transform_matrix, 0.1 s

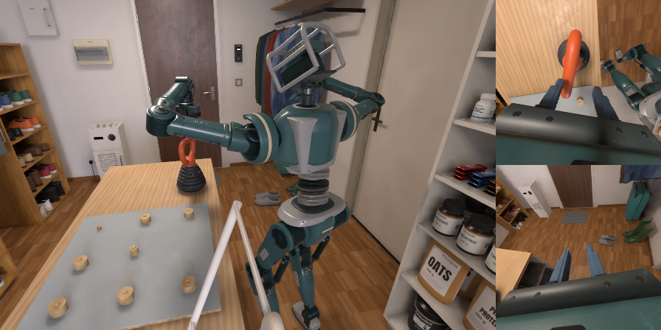R 444 -311 374, 82 1 -57, 0 -100 -1, 30. L 403 338 292, -1 0 -100, -68 -73 1, 55. Base. Camera -662 685 632, 77 -48 -42, -53 -85 -1
right matrix: 0.568 0.000 0.823 0.444 -0.012 -1.000 0.009 -0.311 0.823 -0.014 -0.568 0.374; gripper: 0.030
left matrix: 0.735 -0.678 -0.006 0.403 -0.678 -0.735 -0.004 0.338 -0.001 0.007 -1.000 0.292; gripper: 0.055
base: 0.000 0.000 0.000

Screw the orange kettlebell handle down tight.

right matrix: 0.568 0.000 0.823 0.444 -0.011 -1.000 0.008 -0.311 0.823 -0.014 -0.568 0.374
left matrix: 0.736 -0.677 -0.009 0.358 -0.677 -0.736 -0.004 0.323 -0.004 0.009 -1.000 0.298
